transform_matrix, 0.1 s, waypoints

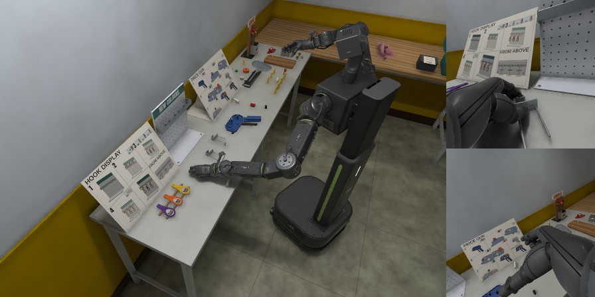R 432 -7 403, 28 79 -54, 93 -37 -7, 81, tips 13 -10 103, 18 89 104, 3 90 105, -11 90 102, -24 88 86. L 354 695 13, 67 -4 -74, -36 -89 -27, 15, tips 15 -40 101, 18 -68 106, 3 -67 105, -7 -28 56, -17 -29 51. Base. Camera -505 1230 1154, 55 -45 -70, -64 -77 0
right matrix: 0.261 0.925 0.276 0.432 0.482 -0.372 0.793 -0.007 0.837 -0.075 -0.543 0.403; gripper: 0.081; thumb: 0.013 -0.010 0.103; index: 0.018 0.089 0.104; middle: 0.003 0.090 0.105; ring: -0.011 0.090 0.102; little: -0.024 0.088 0.086
left matrix: 0.647 -0.359 0.673 0.354 -0.448 -0.893 -0.044 0.695 0.617 -0.273 -0.738 0.013; gripper: 0.015; thumb: 0.015 -0.040 0.101; index: 0.018 -0.068 0.106; middle: 0.003 -0.067 0.105; ring: -0.007 -0.028 0.056; little: -0.017 -0.029 0.051
base: 0.000 0.000 0.000

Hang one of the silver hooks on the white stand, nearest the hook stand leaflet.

right matrix: 0.261 0.925 0.276 0.432 0.481 -0.372 0.794 -0.007 0.837 -0.074 -0.542 0.403
left matrix: 0.653 -0.352 0.671 0.354 -0.440 -0.897 -0.043 0.695 0.617 -0.267 -0.741 0.023; gripper: 0.001; thumb: 0.016 -0.047 0.098; index: 0.018 -0.062 0.105; middle: 0.003 -0.063 0.104; little: -0.016 -0.028 0.051
base: 0.001 0.000 0.000
